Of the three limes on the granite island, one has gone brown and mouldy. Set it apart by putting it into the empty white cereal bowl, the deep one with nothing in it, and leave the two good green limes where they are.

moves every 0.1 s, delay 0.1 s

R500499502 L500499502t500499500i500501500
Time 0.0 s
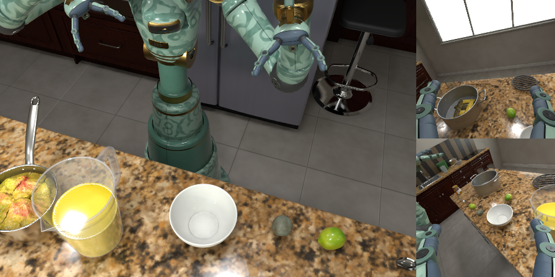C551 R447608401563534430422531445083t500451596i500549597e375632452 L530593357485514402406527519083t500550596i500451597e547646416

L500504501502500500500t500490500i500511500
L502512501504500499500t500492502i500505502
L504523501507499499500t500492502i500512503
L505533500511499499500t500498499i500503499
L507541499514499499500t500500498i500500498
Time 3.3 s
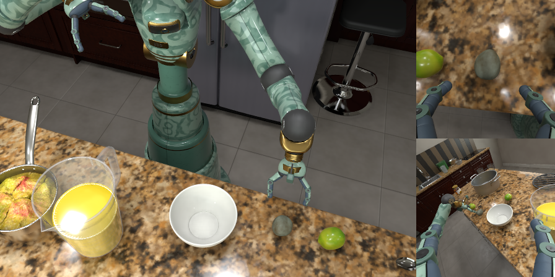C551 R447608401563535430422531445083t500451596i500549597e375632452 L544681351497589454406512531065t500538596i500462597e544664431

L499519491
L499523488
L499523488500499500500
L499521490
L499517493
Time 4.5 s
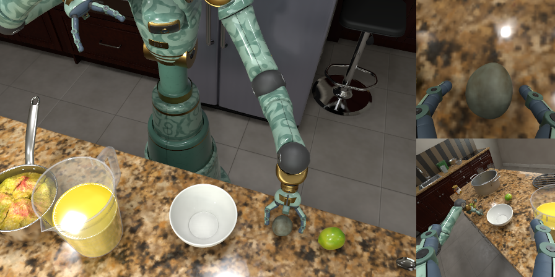C551 R447608401563535430422531445083t500450596i500549597e375632452 L543696343497589454405512530065t500538596i500462597e538664426

Lt500489500i500511500
Li500511500
Lt500496500i500510500
Lt500497500i500505500
Lt500504500i500504499
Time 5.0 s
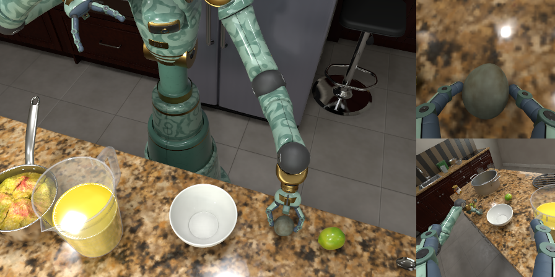C551 R447608401563535430422531445083t500450596i500549597e375632452 L543696343497589454405512530042t500528597i500475597e539664426

Lt500498500i500510498
Lt500493499i500516496
Lt500490499i500513497
L499497501t500485497i500516496
L498489501
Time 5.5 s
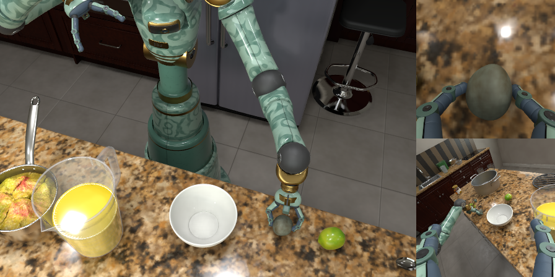C551 R447608401563535430422531445083t500451596i500549597e375632452 L543696343497589454405512530039t500529597i500479596e539664426

L495480501i500516496
L490469502500499501500i500517496e503494495
L483461502501498502500e501493492
L474459502501497503500
L465461502500496504500
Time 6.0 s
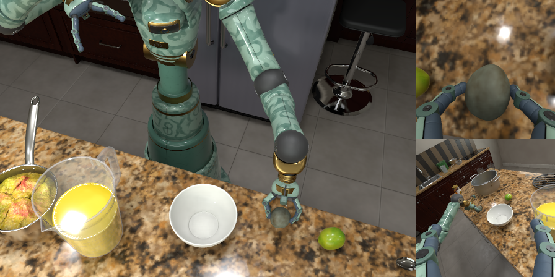C551 R447608401563535430422531445083t500451596i500549597e375632452 L538682343496589455405510528037t500527596i500478597e539662423

L457469503500496504500
L452478503501496503500
L450488503501496503500
L450497503500497504500
L457503503500497503500
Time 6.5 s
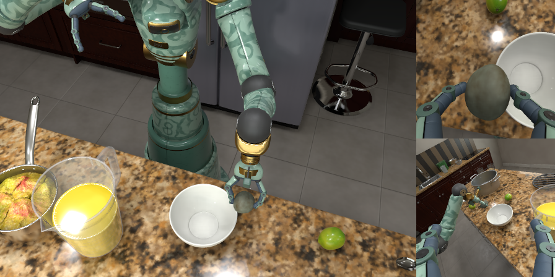C551 R447608401563535430422531445083t500450596i500549597e375632452 L514671344494589455402504521037t500527596i500478597e527663417

L465506502501498502500
L474506502501498502500
L482505502
L491503501
L497501501
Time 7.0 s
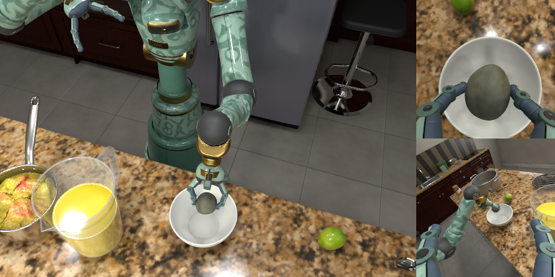C551 R447608401563534430422532445083t500451596i500549597e375632452 L498674344492589456402500518037t500527596i500478597e519665417

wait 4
L501499501
hold
hold
hold
L500508502
L500518502499499501500
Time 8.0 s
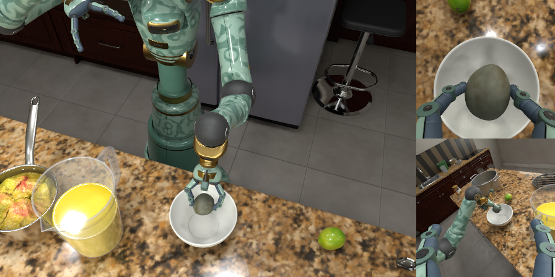C551 R447608401563534430422532445083t500451596i500549597e375632452 L498674344492589456402500518037t500527596i500478597e519665417

L500527501
L500532501
L500530502e501505507
L500525502
L500519501
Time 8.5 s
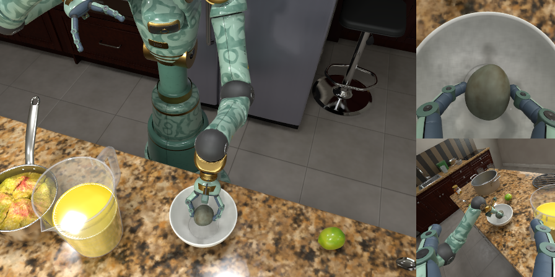C551 R447608401563534430422532445083t500450596i500549597e375632452 L498689344492589455401500517037t500527596i500478597e519669422

L500513501
L500506501
hold
hold
Lt500491499i500513497
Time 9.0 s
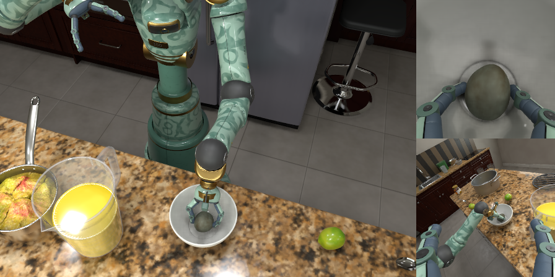C551 R447608401563534430422531445083t500450596i500549597e375632452 L498694344492589455401499517037t500527596i500478597e519670423

Lt500497500i500505500
Lt500501500i500499500
Lt500503500i500497500
Lt500505500i500495500
Lt500506500i500492500
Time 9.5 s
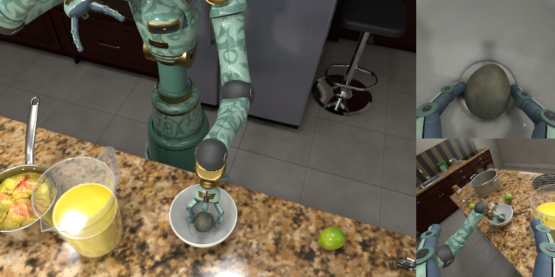C551 R447608401563534430422531445083t500451596i500549597e375632452 L498694344492589455401499517043t500530596i500476597e519670423

Lt500503500
Lt500499500i500496500
hold
hold
L500490502t500511500i500488500
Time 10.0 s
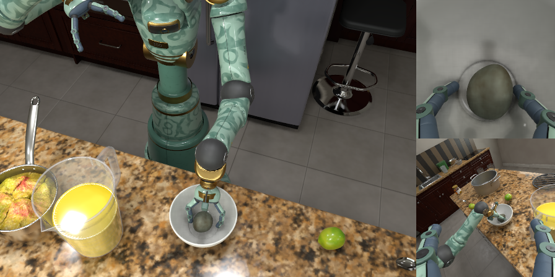C551 R447608401563534430422531445083t500450596i500549597e375632452 L498694344492589455401499517052t500532596i500469597e519670423

L500479503t500518500i500482500
L501468505
L501459509i500491499
L501454514
L502453519
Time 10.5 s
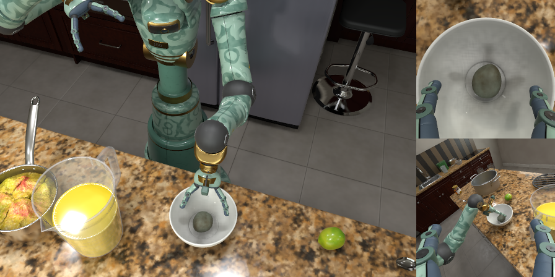C551 R447608401563534430422532445083t500451596i500549597e375632452 L498677348492589455401499517083t500550596i500451597e520668420

L502458521
L502465521e504494494
L502474519
L502481515
L501489509
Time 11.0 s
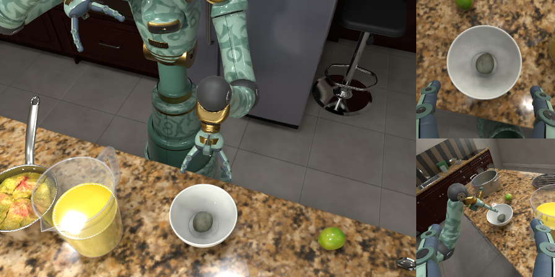C551 R447608401563534430422531445083t500450596i500549597e375632452 L499660357492589455401499517083t500550596i500451597e522665418

hold
hold
hold
hold
hold
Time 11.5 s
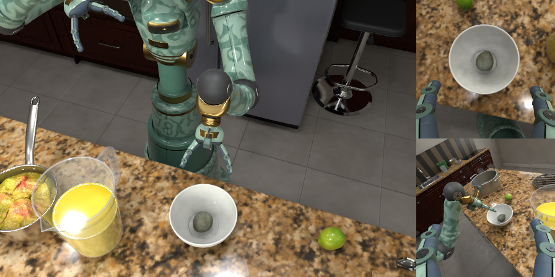C551 R447608401563534430422532445083t500450596i500549597e375632452 L499659358492589455401499517083t500550596i500451597e522665418

hold
hold
hold
hold
hold
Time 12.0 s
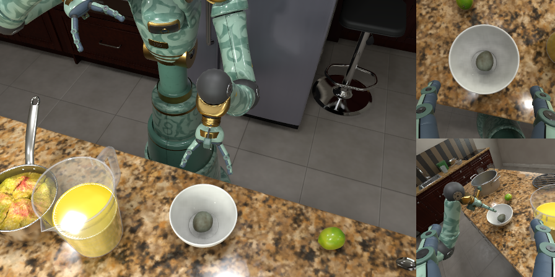C551 R447608401563534430422531445083t500450596i500549597e375632452 L499659358492589455401499517083t500550596i500451597e522665418

done
